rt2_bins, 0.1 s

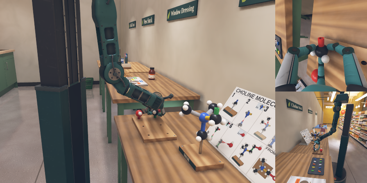R 263 341 63, -7 65 -75, -3 -76 -65, 37, tips 0 -25 152, 24 14 152, -24 14 152. Base. Camera 365 -790 489, -18 95 -26, 98 19 2

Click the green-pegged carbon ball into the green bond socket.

0 128 128 134 128 128 128 219 128 128 128 128 128 128 128 128 128 128 128 128
